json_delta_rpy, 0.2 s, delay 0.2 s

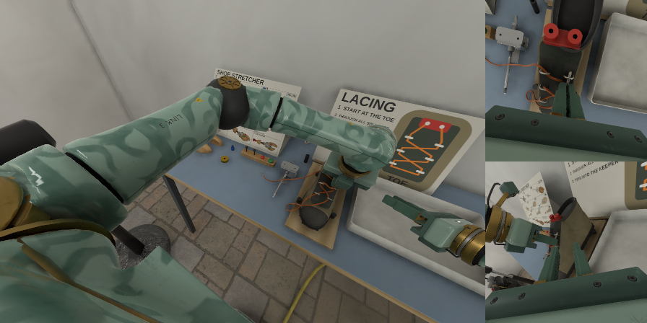R 530 -140 190, 57 73 -37, 63 -68 -37, 24. L 558 -18 143, 33 3 -94, 1 -100 -2, 3. Base. Camera 134 43 573, 58 37 -72, 54 -84 0

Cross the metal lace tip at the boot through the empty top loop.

{"left": {"position": {"x": 1.9, "y": -0.6, "z": 0.6}, "rotation": {"roll": -0.2, "pitch": -2.4, "yaw": 0.4}, "grip": 0.00}}
